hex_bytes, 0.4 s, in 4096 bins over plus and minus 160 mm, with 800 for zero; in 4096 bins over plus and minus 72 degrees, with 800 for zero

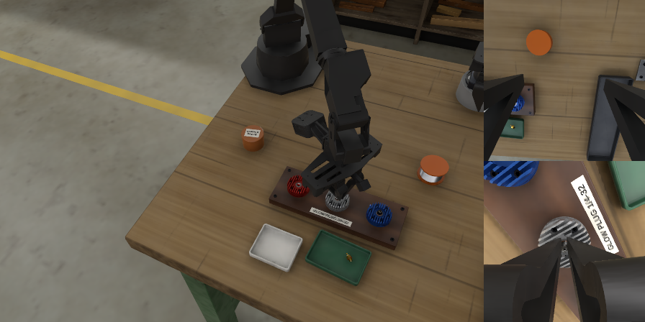R 116 658 434, 0 100 0, -82 0 -58, 5. L 358 489 454, 0 100 7, 88 3 -47, 66. Camera 1557, -8 78 62, 99 10 0

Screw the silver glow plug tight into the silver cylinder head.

80080080080280180BB2E800800800800800800000
